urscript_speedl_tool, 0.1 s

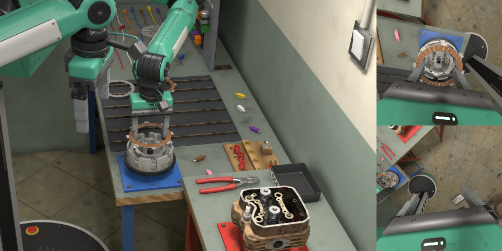R -141 636 978, 0 100 0, -20 0 -98, 110. L -51 1003 1433, 0 100 0, -98 0 -22, 73. Base. Camera 1138, 3 56 83, 100 -5 0

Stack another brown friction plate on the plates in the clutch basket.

speedl(in_tool([0.000, 0.000, 0.000, 0.00, 0.00, 0.00]), a=5) # right
rq_move(0) # right
speedl(in_tool([0.000, 0.000, 0.000, 0.00, 0.00, 0.00]), a=5) # left
rq_move(79) # left
set_base([0.000, 0.000, 0.00])
